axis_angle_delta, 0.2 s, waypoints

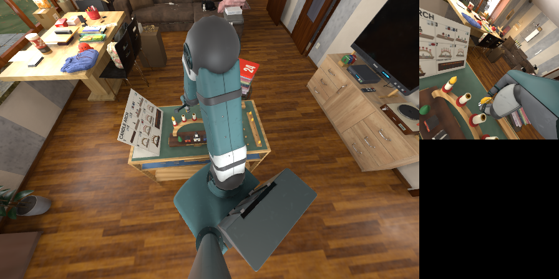R 513 -125 1074, 3 -3 -100, 96 -27 4, 4, tips 15 34 124, 16 60 125, 6 45 63. Base. Camera -8 131 1709, 38 -31 -87, -63 -77 0

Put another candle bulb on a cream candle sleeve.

position: 1.7 2.2 -0.9; rotation: 0.08 -0.19 0.98 2.8; gripper: 0.0; thumb: 0.1 1.6 -0.5; index: 0.2 -1.5 -0.5; middle: 0.0 -0.1 0.0
base: 0.0 0.0 0.0
